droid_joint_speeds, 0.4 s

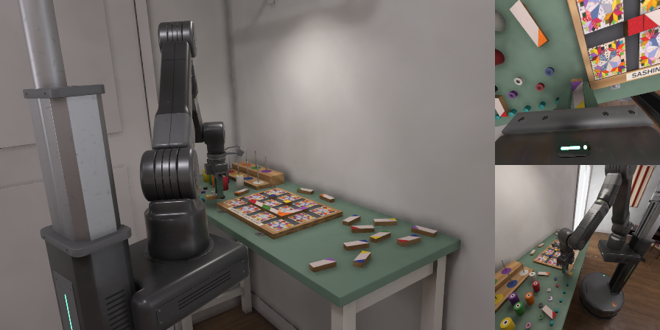R joints -42 50 88 1 42 70, 476 294 43, 0 2 -100, -48 -88 -1, 21. Torso joints 475. Base. Camera -456 -707 478, 72 66 -24, 66 -75 -6

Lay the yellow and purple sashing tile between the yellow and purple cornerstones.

[0.55, -0.18, 0.25, 0.07, -0.16, 0.64, 1.00, 0.000, 0.000, 0.000, 0.000]
